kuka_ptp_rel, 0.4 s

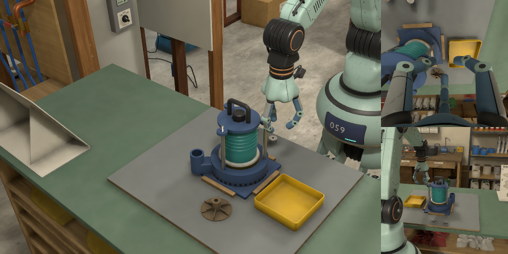R joints 3 15 102 0 57 -60, 462 -26 1081, 0 0 -100, 54 84 0, 41, tips 0 -27 146, 25 15 146, -25 15 147. Torso joints 302. Camera 1331 507 1802, -58 -57 -58, -67 74 -6

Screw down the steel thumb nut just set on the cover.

PTP_REL {A1 3.04, A2 3.01, A3 -4.80, A4 0.32, A5 1.74, A6 -3.17}
GRIP(42.4)
SET_thumb({thumb_x 0.0, thumb_y -1.4, thumb_z -0.5})
